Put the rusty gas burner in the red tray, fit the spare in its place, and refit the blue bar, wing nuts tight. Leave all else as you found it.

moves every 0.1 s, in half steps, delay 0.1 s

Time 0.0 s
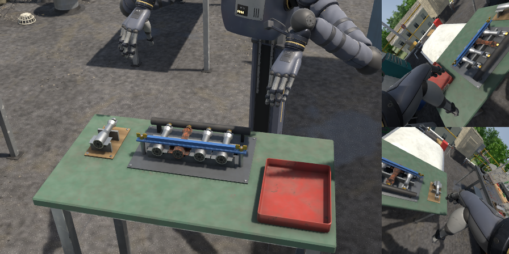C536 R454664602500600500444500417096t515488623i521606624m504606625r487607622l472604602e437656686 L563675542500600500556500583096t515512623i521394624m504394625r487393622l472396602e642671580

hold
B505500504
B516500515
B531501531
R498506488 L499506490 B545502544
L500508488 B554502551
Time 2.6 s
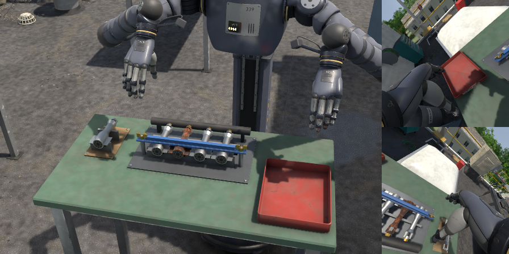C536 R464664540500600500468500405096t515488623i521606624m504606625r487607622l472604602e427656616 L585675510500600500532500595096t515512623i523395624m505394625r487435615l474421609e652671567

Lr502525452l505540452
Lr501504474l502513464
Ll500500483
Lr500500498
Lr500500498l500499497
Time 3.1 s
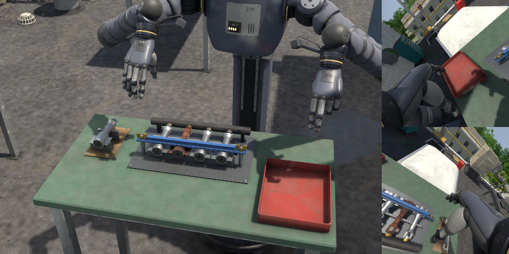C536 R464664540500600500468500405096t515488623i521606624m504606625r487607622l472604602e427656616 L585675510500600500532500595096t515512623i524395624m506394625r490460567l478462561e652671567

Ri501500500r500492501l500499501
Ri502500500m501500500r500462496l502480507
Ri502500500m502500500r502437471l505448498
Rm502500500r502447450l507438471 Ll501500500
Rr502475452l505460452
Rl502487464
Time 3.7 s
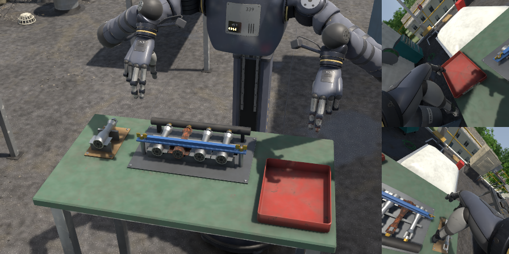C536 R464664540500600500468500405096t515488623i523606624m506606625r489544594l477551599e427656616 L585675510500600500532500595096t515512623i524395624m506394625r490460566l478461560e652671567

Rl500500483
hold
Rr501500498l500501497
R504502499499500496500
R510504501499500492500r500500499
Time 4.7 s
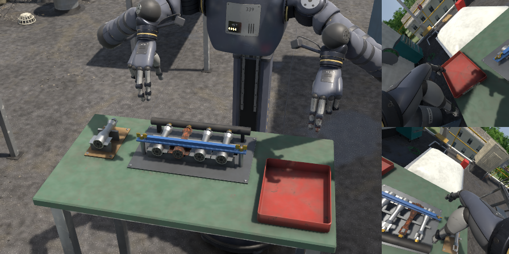C536 R471666539518598499468505405096t515488623i523606624m506606625r490540566l479539560e426658618 L585675510500600500532500595096t515512623i524395624m506394625r490460566l479461560e652671567

R549508505502504455500e494510515
R555502506505506449500e492512517
R558494508508508442500e493514519
R558486510509510434500e493514521
R558478512514514427500e489514526
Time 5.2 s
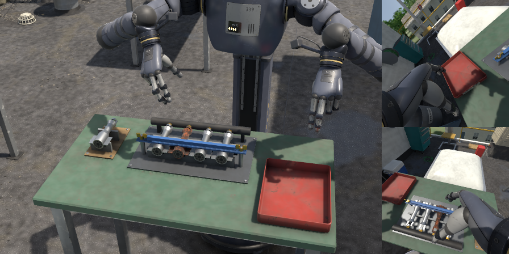C536 R487666541560580501470524408096t515488623i523606624m506606625r490540566l479539560e424661623 L585675510500600500532500595096t515512623i524395624m506394625r490460566l479461560e652670567

R556468514520516423500e491516525
R548456514525518418500e492514527
R538444509530522413500e490514530
R523436505536524408500e490514532
R506428499543524403500e491516534
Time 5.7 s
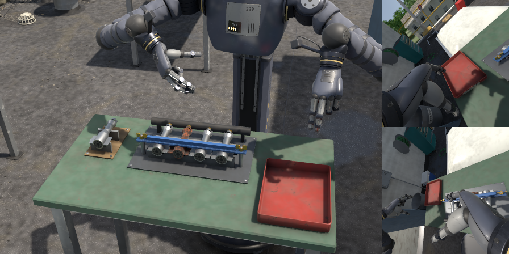C536 R502652544599517496487561422096t515488623i523606624m506606625r490540566l479539560e422665630 L585676510500600500532500595096t515512623i524395624m506394625r490460566l479461560e652671567

R484426490549526398500e491514536
R463430481554528396500e491514536
R442438474560528393500e491512538
R421452467563526388500e493512537
R402470461565526386500e493510537
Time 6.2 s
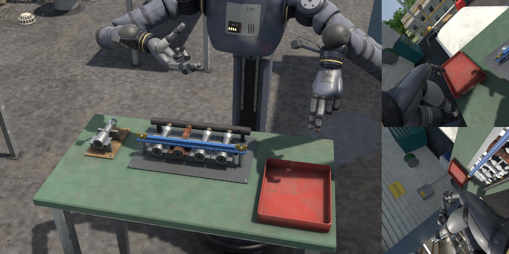C536 R492631538568439460544578456096t515488623i523606624m506606625r490540566l479539560e419668639 L585675510500600500532500595096t515512623i524395624m506394625r490460566l479461560e652670567

R385496457569528384500e493508537
R375522459570528381500e493508539
R370550465568528380500e495506539
R371578475568532378500e495504539
R379606488568534378500
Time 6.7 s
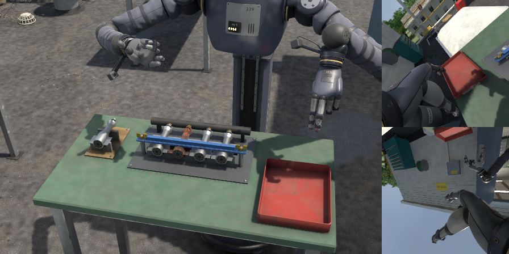C536 R456636526481455413594517471096t515488623i523606624m506606625r490540566l479539560e417669650 L585675510500600500532500595096t515512623i524395624m506394625r490460566l479461560e652670567

R390624505566538380500
R404640521565542382500
R423650541563546386500e496494531
R445652556562550391500e494490529
R467632553559552399500e497494508
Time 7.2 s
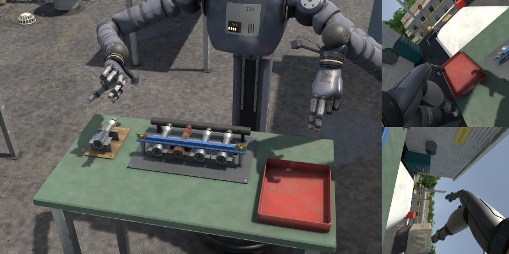C536 R430672530449543425562458434096t515488623i523606624m506606625r490540566l479539560e417669658 L585676510500600500532500595096t515512623i524395624m506394625r490460566l479461560e652670567

R494588515549546417500e503504465
R519542473538534438500e508506428
R534516455532524455500e512500410
R541510458534518465500e514490409
R546506467534516471500e516480413
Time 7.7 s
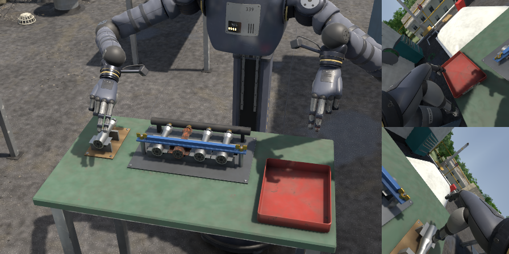C536 R432695532483595473500473404096t515488623i523606624m506606625r490540566l479539560e418668642 L585676510500600500532500595096t515512623i524395624m506394625r490460566l479461560e652671567

R547500473533514477500e517472419
R548492479534510481500e520468423
R546486484532508483500e520464429
R545478488531508488500e520460439
R540474495527508490500e520458443
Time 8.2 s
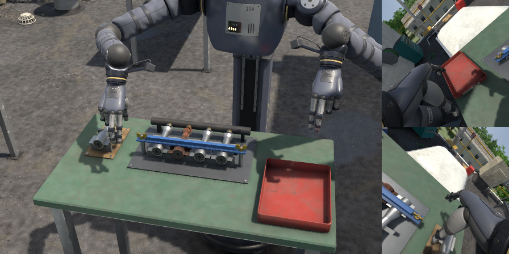C536 R444694527500600502488502401096t515488623i523606624m506606625r490540566l479539560e422661626 L585675510500600500532500595096t515512623i524395624m506394625r490460566l479461560e652670567

R536470499525508494500e521458449
R532468500524508497500e522460455
R527468502522506497500e519460463
R521474507520504497500e516462470
R512480513520504497500e511466480
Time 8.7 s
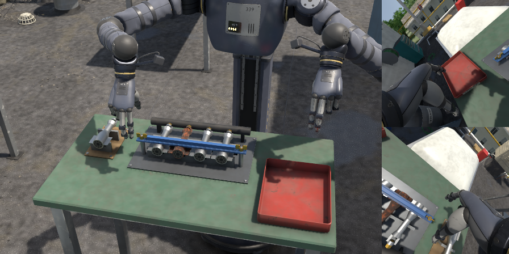C536 R454687527507597525481526405096t515488623i523606624m506606625r490540566l479539560e428650613 L585675510500600500532500595096t515512623i524395624m506394625r490460566l479461560e652671567

R502486516518504498500e508476487
R495492519516504498500e503480494
R492500517514502498500e500486500
R493500511508502499500
R497500506504500499500
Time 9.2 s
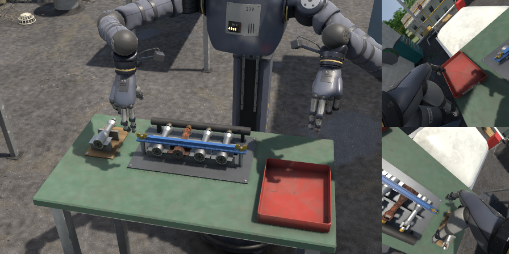C536 R454683532510591540479541411096t515488623i523606624m506606625r490540566l479539560e430643610 L585675510500600500532500595096t515512623i524395624m506394625r490460566l479461560e652670567

R499500504502500500500
hold
hold
R500506498t500502501i500496501m500498500 L478506499506498499500t500498501i500504501m500502500
R499514496t500510501i500486501m500489500 L452514501510498497500t500490501i500514501m500511500
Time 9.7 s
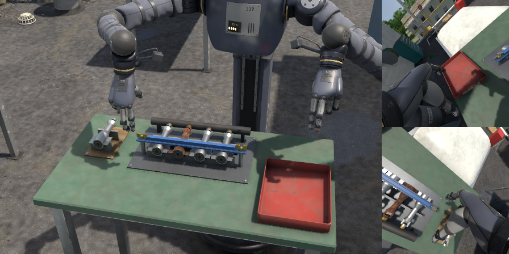C536 R454684533510591541479542412096t515488623i523604625m506606625r490540566l479539560e430644610 L584676510500600501532499595096t515512623i524396625m506394625r490460566l479461560e650671566

R497524492t500511501i500486501m500488500 L423524498515498494500t500489501i500514501m500512500
R497530490t500514501i501489500m500488500 L403532499521496493500t500486501i500511500m500512500
R497536490t500512500i501489500m500488500 L391534499523494493500t500488500i500510500m500512500e408492444
R497540492t500512500i500489500m500488500 L391534501523494493500t500488500i500511500m500512500e418470449
R497538496t500512500i500489500m500488500 L393534501524496495500t500488500i500511500m500512500e417464455
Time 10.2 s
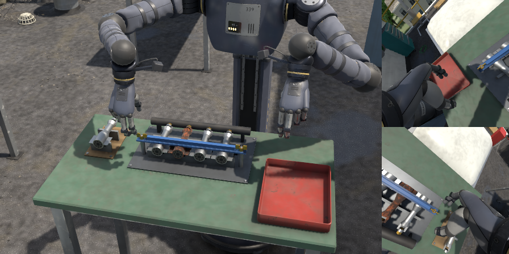C536 R453691531510591541479543412066t515506625i524585626m506588625r490540566l479539560e430647609 L561683511505598518528481594066t515494625i524415626m506412625r490460566l479461560e632672555

R500534498t500511500i500495500m500488500 L393536501524496495500t500489500i500506500m500512500e408472464
R500530498t500508500i500495500m500495500 L393538499522494495500t500492500i500505500m501505500e397486474
R500526498t500502500i500496500m500495500 L399542500520494495500t500498500i500504500m501504500
R500520500t500498500i500499500m500499500 L425550500516496496500t500502500i500501500m500501500
R500514502t500507499i500495499m500494499r500500499l500500499 L456554500510498497500t500493499i499505499m500506499r500500499l500500499
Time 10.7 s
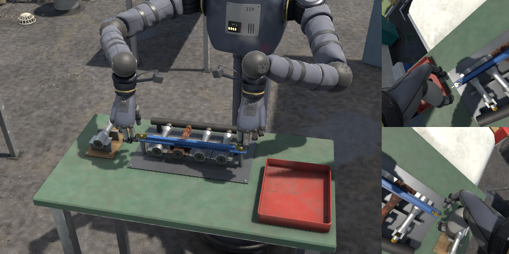C536 R453700530510591541479543412043t515517625i524575626m506575625r490540566l479539560e431651609 L532695511510591540522459589043t515483625i524425626m507425625r490460566l479461560e603667546

R502508502t500502500i500499500m500499500r501500500 L482544500t500498500i500501500m500501500r501500500l500500499
R502506500t500508499i500496499m500496499r500500499 L496528501t500493499i500504499m500503499r500500499
Rt500499500i500501500m500502500r500500501 L500514500t500501500i500498500m500498500r500500501l500500501
Rt500498500l500500501
hold
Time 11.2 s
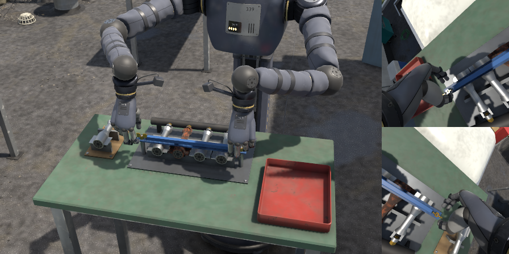C536 R453701530510591541479542412036t515522624i524572625m506573625r490540566l479539559e431652609 L530702511510591541521458588036t515478624i524427625m506427625r490460566l479461560e600670547

hold
L502500502t500501500
hold
hold
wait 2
R500512500494500501500 L500508498494500503500
